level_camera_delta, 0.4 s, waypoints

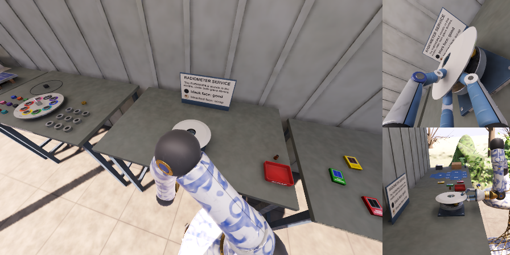R -24 563 394, 29 0 96, 2 100 0, 0, tips 0 -6 145, 3 6 145, -3 6 144. Base. Head 17 48. Camera 673, 0 74 67, 100 0 0

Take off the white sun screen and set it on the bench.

R500468500500500500551t500532473i464475456m535476458 B500500500 E499500
